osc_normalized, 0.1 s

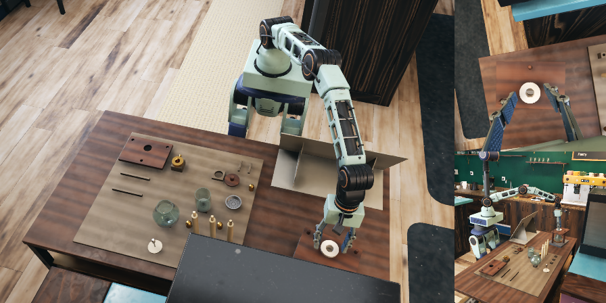R 693 303 984, 17 1 -98, 9 -100 0, 68. Base. Camera 1271 115 2060, -61 -14 -78, -25 97 1

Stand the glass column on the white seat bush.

[-0.021, -0.084, 0.037, 0.000, 0.000, 0.000, -0.14, 0.000, 0.000, 0.000]
